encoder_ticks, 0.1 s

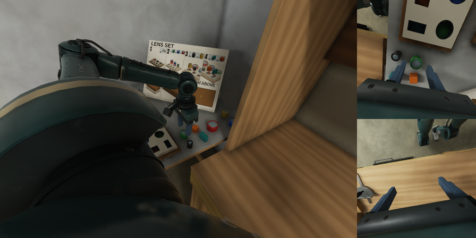R joints 126 70 -114 138 -75 88 -115, 297 -251 1071, 0 -1 -100, 0 100 -1, 110. L joints 85 89 -105 113 82 -72 21, 337 435 904, -1 0 -100, 6 100 0, 52. Torso joints 443. Base. Head 57 43. Camera 74 70 1376, 39 62 -68, 84 -54 0
3482,2843,749,3619,1197,3054,745,110,3010,3059,857,3331,2983,1226,2292,52,443,0,0,2048,2700,2537

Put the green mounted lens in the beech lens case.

3482,2843,749,3619,1197,3054,744,110,2987,3046,844,3320,2969,1261,2300,52,443,0,0,2048,2699,2537
